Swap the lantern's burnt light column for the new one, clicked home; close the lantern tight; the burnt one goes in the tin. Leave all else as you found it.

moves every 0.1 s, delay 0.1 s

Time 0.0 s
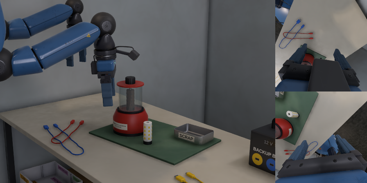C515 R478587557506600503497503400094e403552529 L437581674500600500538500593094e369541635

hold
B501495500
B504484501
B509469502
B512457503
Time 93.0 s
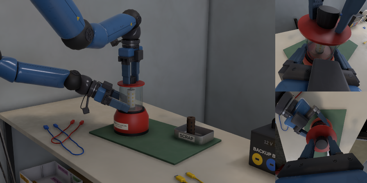C515 R494590628500600500546500589047e455535559 L493612627591542498497502400094e372559596

R502501501500446500500
R501501501500446500500
R501501501499446500500
R501501501499446500500
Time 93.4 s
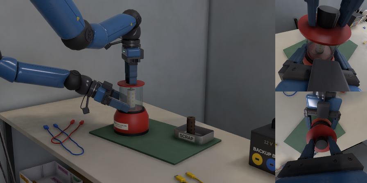C515 R494590628500600500465500594047e455535558 L493612627591542498497502400094e372559596

R501501502500446500500
R501501501500446500500
R501501501500445500500
R501501501500446500500
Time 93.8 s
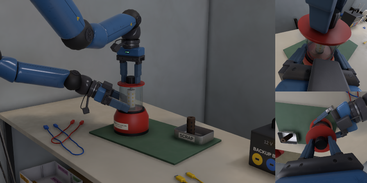C515 R494590628500600500407500537047e455535558 L493612627591542498497502400094e372559596

R502501501499446500500
R502501501499445500500
R501501501500446500500
R501501501500446500500
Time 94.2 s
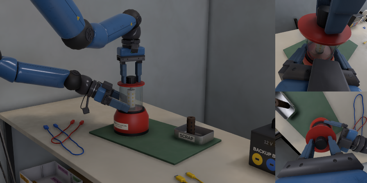C515 R494590628500600500406500465047e455535559 L493612627591542498497502400094e372559596

R501501501500446500500
R501501501500445500500
R501501501500445500500
R501501501500446500500
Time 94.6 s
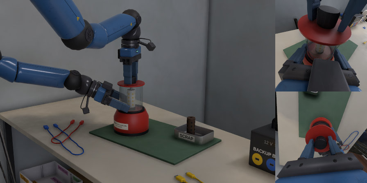C515 R494590628500600500463500407047e455535558 L493612627591542498497502400094e372559596

R501501501500446500500
R502501501499446500500
R502501502499450500500
R501501502500469500500
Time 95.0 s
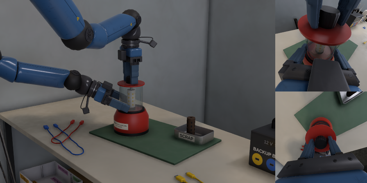C515 R494590628500600500544500410047e455535559 L493612627591542498497502400094e372559596

hold
hold
R501501501500500500460
R501501501500500500460
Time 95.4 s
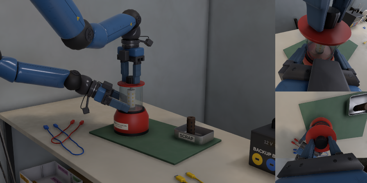C515 R494590628500600500574500433047e455535559 L493612627591542498497502400094e372559596

R501501501500500501460
R502501501500500501460
R501501501500504500500
R501501501500523500500
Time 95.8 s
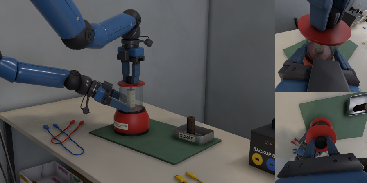C515 R494590628500600500574500433037e455535559 L493612627591542498497502400094e372559596

R501501501500544500500
R502501501500553500500
R502501501500554500500
R502501501500554500500
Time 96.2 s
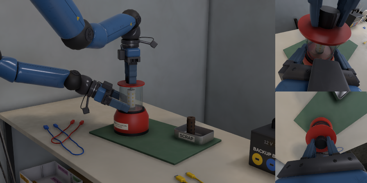C515 R494590628500600500518500402037e455535559 L493612627591542498497502400094e372559596

R502501500500554500500
R502501500500554500500
R502501500500554500500
R502501500500555500500
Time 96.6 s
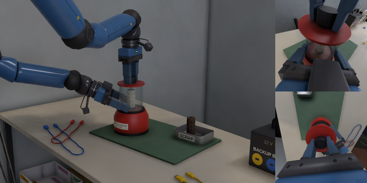C515 R494590628500600499439500421037e455535559 L493612627591542498497502400094e372559596

R501501499501555500500
R501501499501554500500
R501501499500554500500
R501501499500554500500
